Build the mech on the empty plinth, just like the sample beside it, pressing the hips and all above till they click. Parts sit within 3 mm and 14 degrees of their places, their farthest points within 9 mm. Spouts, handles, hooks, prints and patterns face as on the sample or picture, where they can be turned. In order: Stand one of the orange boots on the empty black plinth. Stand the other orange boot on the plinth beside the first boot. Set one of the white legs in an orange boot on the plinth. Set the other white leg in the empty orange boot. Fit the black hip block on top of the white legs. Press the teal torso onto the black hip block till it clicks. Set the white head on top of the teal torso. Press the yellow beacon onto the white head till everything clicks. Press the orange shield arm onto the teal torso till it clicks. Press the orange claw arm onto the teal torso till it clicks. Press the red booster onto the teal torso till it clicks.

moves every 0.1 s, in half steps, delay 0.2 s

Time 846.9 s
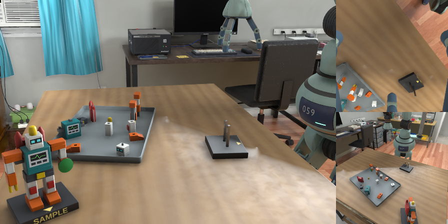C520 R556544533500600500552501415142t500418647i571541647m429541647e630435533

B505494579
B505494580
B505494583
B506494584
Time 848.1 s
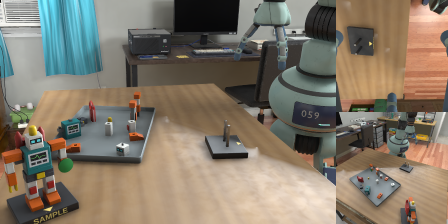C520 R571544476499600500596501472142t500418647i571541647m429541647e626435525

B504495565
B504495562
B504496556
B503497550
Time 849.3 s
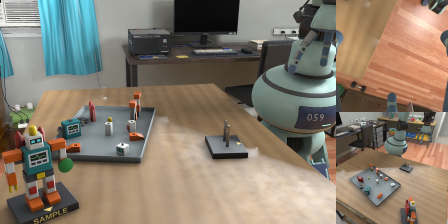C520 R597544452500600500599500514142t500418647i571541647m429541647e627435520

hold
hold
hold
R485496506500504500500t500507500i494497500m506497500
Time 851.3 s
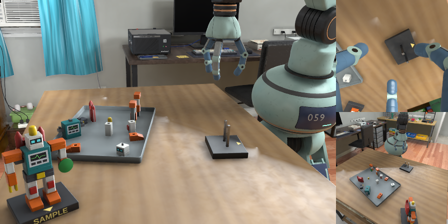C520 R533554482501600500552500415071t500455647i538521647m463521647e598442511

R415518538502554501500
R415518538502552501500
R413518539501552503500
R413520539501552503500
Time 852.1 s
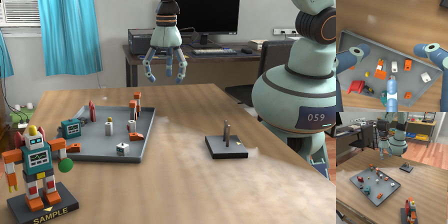C520 R495564499501600500476500403071t500456647i538522647m462522647e569458514

R433566531499538502500
R452580521499532502500
R471582511501524503500
R488564505501512503500
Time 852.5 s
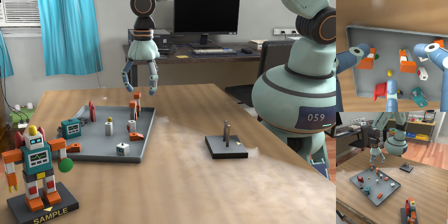C520 R480578506501600500449500414071t500456647i538522647m462522647e555472516

R499544502
R500522500500500500500
hold
hold
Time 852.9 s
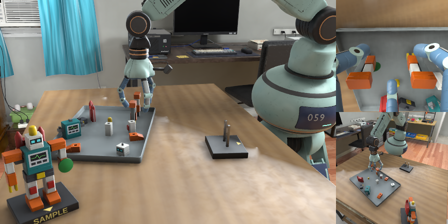C520 R478588507500600500444500417071t500456647i538522647m462522647e551478516

hold
R500510496
R499522493
R499530493
R499534493
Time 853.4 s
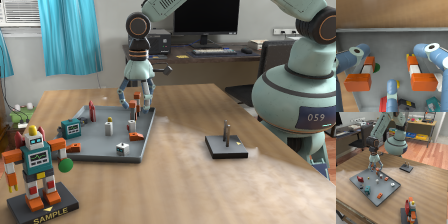C520 R478590507500600500444500417071t500456647i538522647m462522647e550480515

R499534490499498502500
R500532491
R513522498500500500500
R524512506
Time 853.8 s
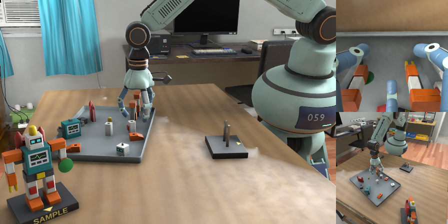C520 R478597505500600500445500417071t500456647i538522647m462522647e548484514

R530504512
R533500514
R532500513
R528500511i502498500
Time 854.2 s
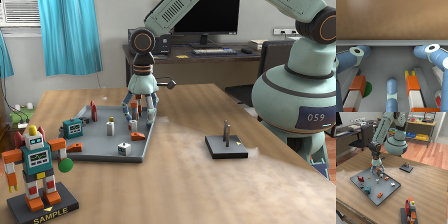C520 R483599506499600500444500417071t500457647i537523647m462522647e550480514

R523500508
R515500506
R504500505
R496500503i502498500
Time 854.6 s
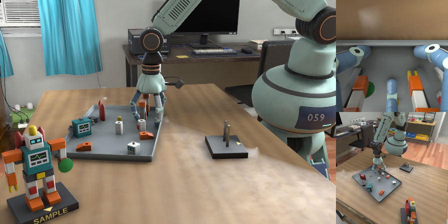C520 R488599508499600500444500417071t500456647i537523647m462522647e552477514

hold
hold
Ri500501500
Ri499501500
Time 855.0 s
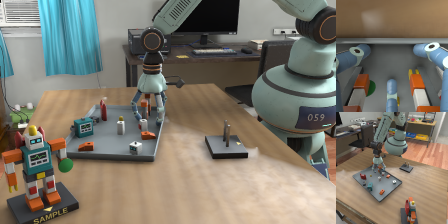C520 R488599509500600500445500417072t500456647i539521647m462522647e552477515

R498498499t500506500i494498500m505497500
R498482499t500512500i489495500m510494500
R500460500t500512500i489494500m510494500
R500432500t500513500i489494500m510494500
R499408497t500503499i497498499m503498499
R499394486500494500500t500510497i488493496m512493496
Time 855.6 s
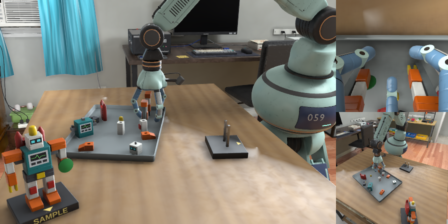C520 R488593508500600500445500417051t500468647i529517647m471517647e555472515

R498400467500488500500t500503500i496498500m504498500
R494432433500480500500
R491474404503476499500t500501500i498499500m501499500
R489514391503474499500t500510496i487493494m513493495
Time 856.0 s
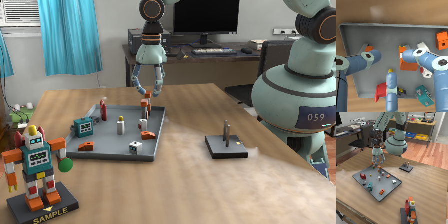C520 R487572503499600500450499414033t500476646i521512645m479512645e562465514

R491540397502474501500t500500501i501500500m500500501
R493562421500478500500t500497502i503502502
R496572445499482502500
R497564469499488502500
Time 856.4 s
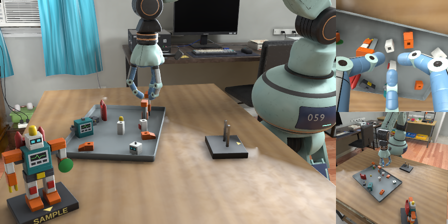C520 R486576481499600502467501405023t500479645i516509644m483510645e559474503

R500546488
R501522498i501500500
R500506500
hold
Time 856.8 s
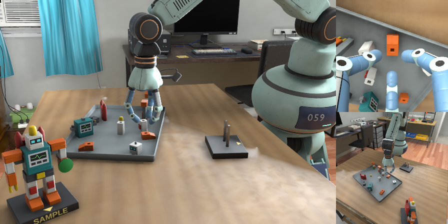C520 R485588475499600502474502403034t500475647i521513647m478513647e556481500

hold
R500518500
R502536501
R502542501
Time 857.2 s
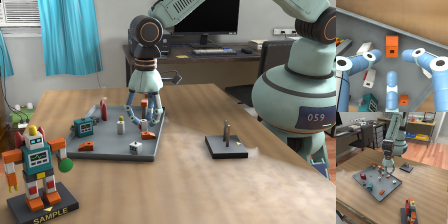C520 R485589475498600502474501403034t500475647i522512647m478513647e556481500

R500536500
R500528500
R500520500
hold
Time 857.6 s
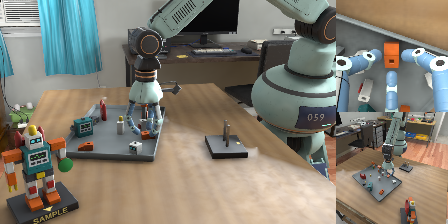C520 R485597475499600502474501403034t500475647i522512647m478513647e554486499

hold
R500500500
hold
Rt500506500i495498500m505497500
hold
Rt500506500i495497500
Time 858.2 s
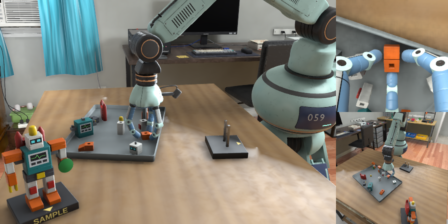C520 R485599475498600502474501403034t500475647i522512647m478513647e553486499

Rt500506500i495497500m505497500
Rt500504498i496497498m504497498
Rt500507497i492495496m508495496
Rt500509495i488493493m512493493
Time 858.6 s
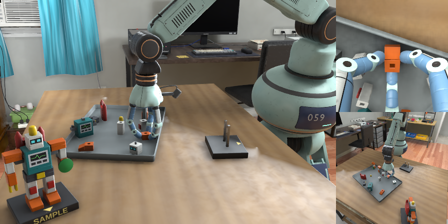C520 R485598475498600502474501403025t500480648i518511648m482510648e553486499

Ri489493494
hold
hold
R503482499m510494495
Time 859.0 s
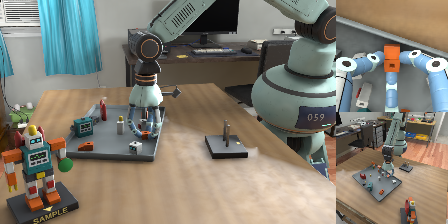C520 R485599475498600502474501403023t500481647i517510646m484510646e553486499

R505460498
R523436496501502498500
R544424495501506498500
R571424487499508497500
